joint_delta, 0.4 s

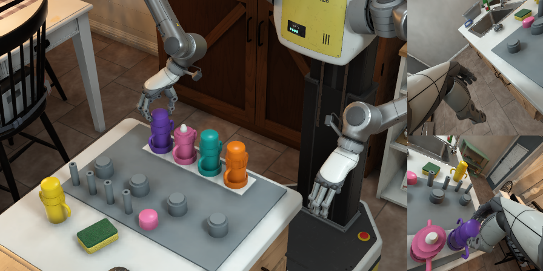R joints 106 58 -118 118 -119 70 -55, 554 -245 141, 0 0 -100, 82 -58 1, 43, tips 14 21 134, 27 80 136, 7 80 135, -11 47 60. L joints 84 87 -116 133 26 -47 97, 556 332 131, 0 0 -100, -100 0 0, 84, tips 10 -1 134, 25 -101 135, 7 -101 135, -11 -101 132. Torso joints 831. Base. Camera 1700 908 1366, -59 -51 -63, -63 77 -3

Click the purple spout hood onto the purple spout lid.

R501502500501502499498499t500499500i500501500m500501500r500499500 L500500500500499500500499t500500500i500500500m500500500r500500500 B500500500
